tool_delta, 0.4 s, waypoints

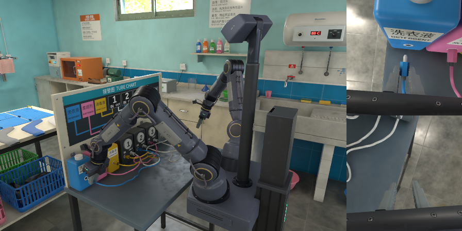R 166 576 1565, -35 93 6, 17 0 99, 30. L -376 625 980, -32 92 21, 54 0 84, 17. Base. Camera 691, 0 31 95, 100 1 0

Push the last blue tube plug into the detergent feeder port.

R500500500499500501500 L499501503500500500483 B500500500
